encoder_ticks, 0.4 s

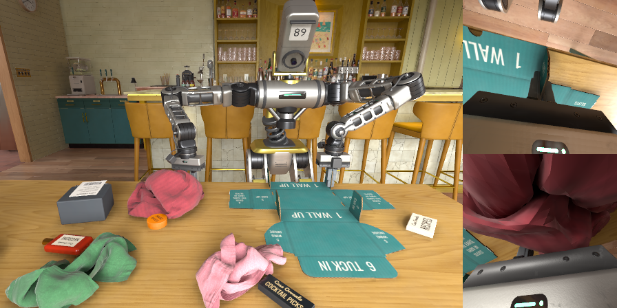R joints 61 88 -82 109 83 -69 42, 338 -427 24, 1 3 -100, -34 -94 -3, 22. L joints 101 29 -126 122 81 -59 89, 324 107 21, 0 0 -100, 7 100 0, 2. Torso joints 329. Base. Camera 1191 -316 402, -96 5 -28, 5 100 0
2744,3048,1114,3292,2993,1258,2526,22,3192,2382,613,3439,2969,1379,3058,2,329,0,0,2048

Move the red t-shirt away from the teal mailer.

2750,3049,1120,3304,2988,1243,2539,22,3192,2382,613,3439,2968,1379,3059,0,329,0,0,2048
